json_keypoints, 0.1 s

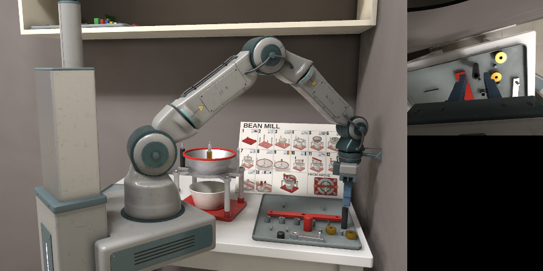R 615 -197 96, 0 1 -100, -85 -52 -1, 34. Base. Camera -402 -861 495, 58 80 -17, 81 -59 0
{"arm": {"points": [614.4, -197.4, 215.6, 637.5, -182.6, 95.8, 591.9, -210.7, 95.5]}, "base": [0.0, 0.0, 0.000]}

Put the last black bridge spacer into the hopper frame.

{"arm": {"points": [614.2, -197.2, 211.7, 637.4, -182.4, 91.9, 591.8, -210.5, 91.6]}, "base": [0.1, 0.1, 0.000]}
